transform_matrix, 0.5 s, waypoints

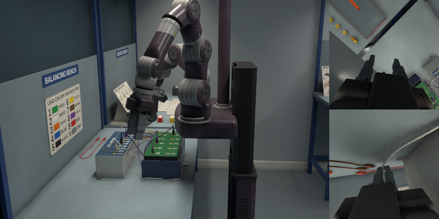R 494 -344 38, 75 12 -65, -17 99 0, 10. L 248 443 339, 21 14 -97, 58 -82 1, 50. Base. Camera 9 1536 696, 12 -96 -24, -99 -12 -2
right matrix: -0.641 -0.165 0.749 0.494 -0.110 0.986 0.124 -0.344 -0.760 -0.003 -0.650 0.038; gripper: 0.010
left matrix: 0.788 0.578 0.213 0.248 0.561 -0.816 0.140 0.443 0.255 0.009 -0.967 0.339; gripper: 0.050
base: 0.000 0.000 0.000

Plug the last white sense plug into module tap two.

right matrix: -0.639 -0.170 0.750 0.495 -0.110 0.985 0.130 -0.344 -0.761 0.001 -0.649 0.242; gripper: 0.000
left matrix: 0.788 0.578 0.214 0.247 0.561 -0.816 0.138 0.444 0.254 0.011 -0.967 0.339
